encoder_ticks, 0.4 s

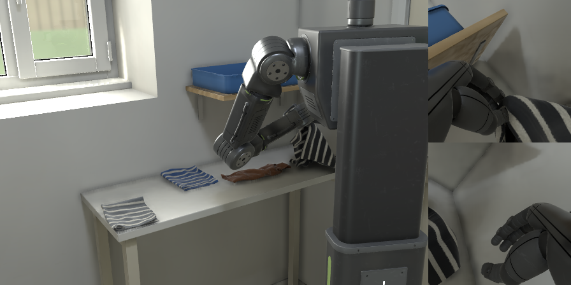R joints 1 29 -28 115 -23 -55 56, 513 -199 921, 45 -6 -89, 88 -12 46, 24, tips 13 21 105, 18 57 106, 3 58 105, -11 58 102, -23 60 92. L joints 23 20 -56 110 -25 -49 56, 524 -28 993, 59 -22 -77, -72 28 -63, 0, tips 13 -37 102, 17 -49 105, 3 -48 105, -11 -43 102, -23 -44 92. Torso joints 825. Base. Camera -1059 481 1420, 95 -10 -29, -11 -99 -3
2057,2379,1732,3352,1791,1424,2682,24,13,21,105,18,57,106,3,58,105,-11,58,102,-23,60,92,2311,2280,1413,3302,1762,1487,2683,0,13,-37,102,17,-49,105,3,-48,105,-11,-43,102,-23,-44,92,825,0,0,2048

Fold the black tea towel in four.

2031,2384,1743,3335,1739,1489,2716,24,12,21,105,18,58,106,3,58,105,-11,58,102,-23,60,92,2286,2253,1417,3386,1652,1427,2694,0,15,-50,96,17,-38,101,4,-43,103,-11,-43,102,-23,-44,92,825,0,0,2048
